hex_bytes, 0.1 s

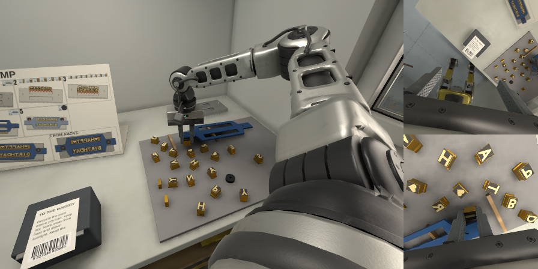R -51 372 496, 0 100 0, -99 0 -12, 21. L -271 1 155, 0 100 0, 58 0 82, 110. Base. Head -55 35. Camera 1277, 0 58 82, 100 0 0

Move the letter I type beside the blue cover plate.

7FE803831800800800E20800800800800800800000800800800800800
